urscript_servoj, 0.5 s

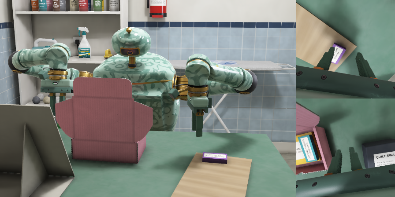R joints 144 44 -97 107 140 -109 96, 566 -190 135, 24 3 -97, 3 -100 -2, 20. L joints 133 53 -91 93 153 -134 17, 577 312 107, 0 2 -100, -96 -26 0, 54. Torso joints 105. Base. Camera 1764 374 500, -95 -18 -24, -19 98 0
servoj([2.5168, 0.7638, -1.6998, 1.8649, 2.4417, -1.9087, 1.6818]) # right
rq_move(209) # right
servoj([2.3205, 0.9248, -1.5812, 1.6301, 2.6639, -2.3396, 0.2971]) # left
rq_move(130) # left
set_torso([0.105])
set_base([0.000, 0.000, 0.0000])

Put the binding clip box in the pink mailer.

servoj([2.0767, 1.0309, -1.4305, 1.5821, 2.4763, -2.2980, -0.1485]) # left
rq_move(92) # left
